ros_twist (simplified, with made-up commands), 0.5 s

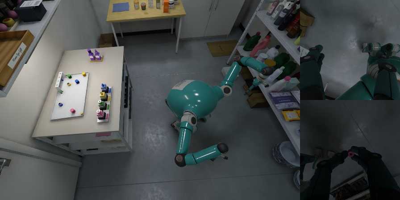R 466 -267 633, 2 -4 -100, 34 -94 4, 5, tips 0 -12 146, 12 10 147, -12 9 147. L 307 389 801, 0 0 -100, 0 -100 0, 126, tips 0 75 145, 12 -74 147, -12 -74 147. Base. Camera 357 -739 1874, -43 29 -85, 62 78 -5

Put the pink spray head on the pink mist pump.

right_twist: {linear: {x: -0.002, y: -0.001, z: 0.092}, angular: {x: 0.00, y: -0.01, z: 0.00}}
right_gripper: {position: 0.000}
right_thumb: {thumb_x: 0.000, thumb_y: 0.000, thumb_z: 0.000}
right_index: {index_x: 0.000, index_y: 0.000, index_z: 0.000}
right_middle: {middle_x: 0.000, middle_y: 0.000, middle_z: 0.000}
left_twist: {linear: {x: -0.003, y: 0.000, z: 0.091}, angular: {x: 0.00, y: -0.01, z: 0.00}}
left_gripper: {position: 0.126}
left_thumb: {thumb_x: 0.000, thumb_y: 0.000, thumb_z: 0.000}
left_index: {index_x: 0.000, index_y: 0.000, index_z: 0.000}
left_middle: {middle_x: 0.000, middle_y: 0.000, middle_z: 0.000}
cmd_vel: {linear: {x: 0.000, y: 0.000}, angular: {z: 0.000}}
